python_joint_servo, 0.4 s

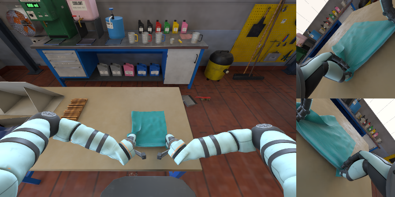R joints 49 43 -94 120 36 -96 134, 333 -110 866, 0 0 -100, 100 1 0, 2, tips 13 33 103, 18 48 105, 4 48 104. L joints 59 36 -103 117 41 -97 144, 335 82 866, 0 0 -100, -100 0 0, 5, tips 14 -32 104, 18 -49 105, 3 -49 105. Torso joints 371. Base. Head 0 45. Camera 86 0 1503, 69 0 -72, 0 -100 0
right.servo_j([0.864, 0.743, -1.638, 2.089, 0.635, -1.675, 2.334])
right.gripper.move(0.002)
right.move_thumb(0.013, 0.033, 0.103)
right.move_index(0.018, 0.048, 0.105)
right.move_middle(0.004, 0.048, 0.104)
left.servo_j([1.030, 0.628, -1.790, 2.040, 0.719, -1.699, 2.513])
left.gripper.move(0.005)
left.move_thumb(0.014, -0.032, 0.104)
left.move_index(0.018, -0.049, 0.105)
left.move_middle(0.003, -0.049, 0.105)
torso.move(0.371)
base.move(0.000, 0.000, 0.000)
head.move(0.002, 0.785)

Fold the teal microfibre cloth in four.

right.servo_j([0.852, 0.743, -1.639, 2.100, 0.630, -1.690, 2.342])
right.gripper.move(0.023)
right.move_thumb(0.012, 0.020, 0.104)
right.move_index(0.018, 0.059, 0.105)
right.move_middle(0.004, 0.059, 0.105)
left.servo_j([1.020, 0.626, -1.791, 2.049, 0.716, -1.717, 2.524])
left.gripper.move(0.022)
left.move_thumb(0.012, -0.021, 0.104)
left.move_index(0.017, -0.057, 0.106)
left.move_middle(0.003, -0.058, 0.105)
